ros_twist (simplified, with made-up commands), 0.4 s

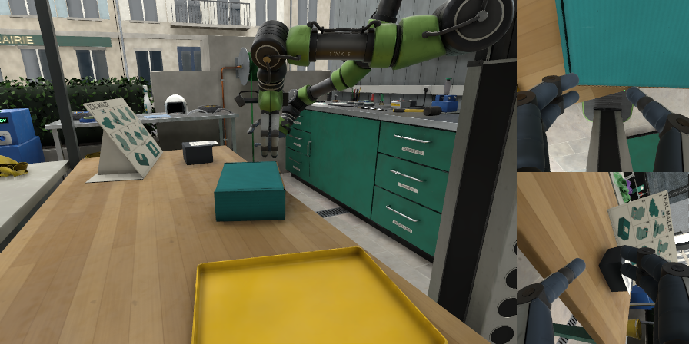R 549 -397 108, 89 33 -31, 38 -17 91, 40, tips 0 -29 146, 12 28 147, -12 28 147. L 510 47 162, 3 2 -100, -6 -100 -2, 55, tips 0 37 146, 12 -35 146, -12 -36 147. Base. Camera 542 750 316, 0 -96 -29, -100 1 -2

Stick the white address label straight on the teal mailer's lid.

right_twist: {linear: {x: 0.024, y: -0.058, z: -0.014}, angular: {x: -0.43, y: 0.02, z: 0.17}}
right_gripper: {position: 0.040}
right_thumb: {thumb_x: 0.000, thumb_y: 0.000, thumb_z: 0.000}
right_index: {index_x: 0.000, index_y: 0.000, index_z: 0.000}
right_middle: {middle_x: 0.000, middle_y: 0.000, middle_z: 0.000}
left_twist: {linear: {x: 0.002, y: 0.000, z: 0.000}, angular: {x: -0.01, y: 0.01, z: 0.03}}
left_gripper: {position: 0.055}
left_thumb: {thumb_x: 0.000, thumb_y: 0.000, thumb_z: 0.000}
left_index: {index_x: 0.000, index_y: 0.000, index_z: 0.000}
left_middle: {middle_x: 0.000, middle_y: 0.000, middle_z: 0.000}
cmd_vel: {linear: {x: 0.000, y: 0.000}, angular: {z: 0.000}}
